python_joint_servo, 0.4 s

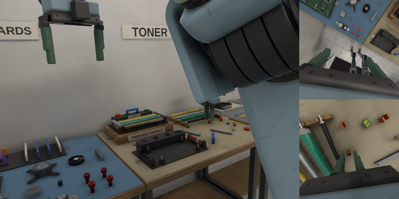R joints 94 63 -96 79 -94 70 125, 498 -481 31, 0 0 -100, -95 31 0, 26. L joints -4 139 36 107 133 -80 38, 426 284 387, 0 0 -100, 0 -100 0, 110. Torso joints 459. Base. Camera -39 533 384, 68 -70 -21, -73 -69 -5
right.servo_j([1.648, 1.104, -1.668, 1.383, -1.632, 1.214, 2.185])
right.gripper.move(0.026)
left.servo_j([-0.061, 2.426, 0.623, 1.866, 2.319, -1.393, 0.672])
left.gripper.move(0.110)
torso.move(0.459)
base.move(0.000, 0.000, 0.000)

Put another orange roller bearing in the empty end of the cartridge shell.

right.servo_j([1.631, 1.090, -1.672, 1.367, -1.640, 1.199, 2.191])
